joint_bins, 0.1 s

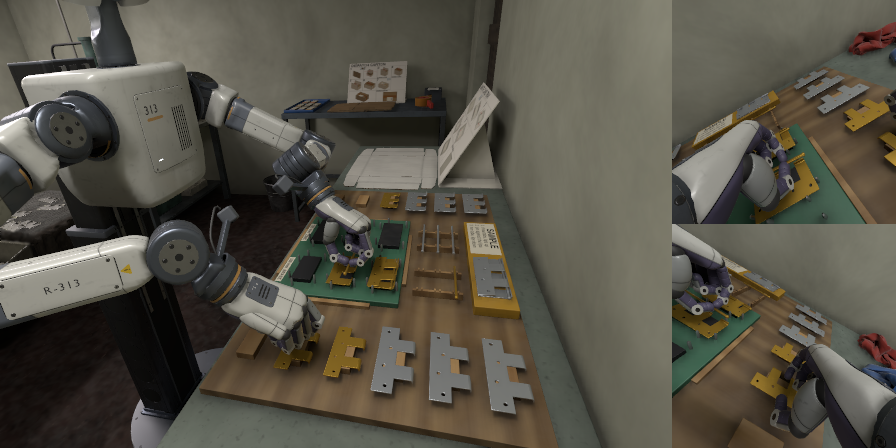R joints 14 73 -26 123 57 -53 45, 476 -296 886, -1 25 -97, 100 5 0, 13, tips 17 27 107, 17 67 108, 6 43 74, -10 40 66, -21 39 59. L joints 60 10 -75 99 25 -81 81, 537 -118 899, 5 -25 -97, -99 8 -7, 0, tips 18 -39 106, 19 -53 108, 6 -44 63, -10 -42 56, -22 -41 52. Torso joints 678. Base. Camera 669 -704 1296, -23 86 -45, 97 22 -6

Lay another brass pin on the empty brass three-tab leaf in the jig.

127 127 127 127 126 130 128 34 128 128 128 128 128 128 128 128 128 128 128 128 128 128 128 125 129 126 128 125 130 129 0 128 128 128 128 128 128 128 128 128 128 128 128 128 128 128 128 128 128 128
